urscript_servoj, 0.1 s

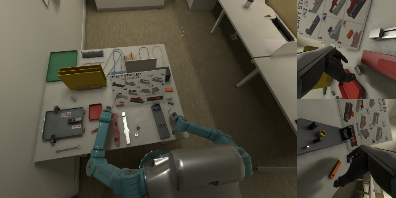R joints 29 26 -60 118 -5 -88 28, 420 -119 906, 19 -38 -91, 90 44 0, 60, tips 15 -5 125, 15 98 126, 6 43 74. L joints 21 43 -19 93 27 -57 -10, 536 401 908, 16 39 -91, -92 39 0, 28, tips 15 -17 125, 16 -76 125, 6 -43 75. Torso joints 389. Base. Camera 113 192 1966, 41 -11 -91, -16 -99 5
servoj([0.5007, 0.4550, -1.0461, 2.0590, -0.0922, -1.5430, 0.4908]) # right
rq_move(95) # right
set_thumb([0.015, -0.005, 0.125]) # right
set_index([0.015, 0.098, 0.126]) # right
set_middle([0.006, 0.043, 0.074]) # right
servoj([0.3748, 0.7425, -0.3311, 1.6302, 0.4693, -0.9899, -0.1792]) # left
rq_move(181) # left
set_thumb([0.015, -0.017, 0.125]) # left
set_index([0.016, -0.076, 0.125]) # left
set_middle([0.006, -0.043, 0.075]) # left
set_torso([0.389])
set_base([0.000, 0.000, 0.0000])

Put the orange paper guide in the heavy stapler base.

servoj([0.4964, 0.4579, -1.0473, 2.0514, -0.0938, -1.5304, 0.4927]) # right
set_middle([0.006, 0.043, 0.073]) # right
